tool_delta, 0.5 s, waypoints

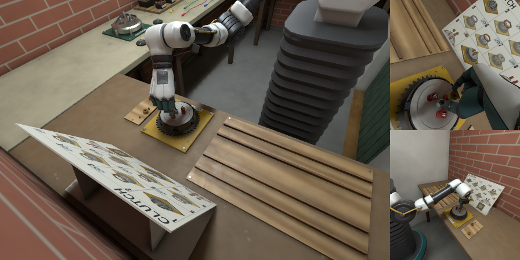R -105 470 494, 0 100 1, 0 1 -100, 13, tips 15 28 124, 15 66 125, 7 44 72, -10 41 64, -22 40 58. Base. Camera 558, -4 76 65, 100 6 0

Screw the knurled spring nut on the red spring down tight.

R498501500499500409500t500501500i500500500m500500502r500499502l501499502 B500500500
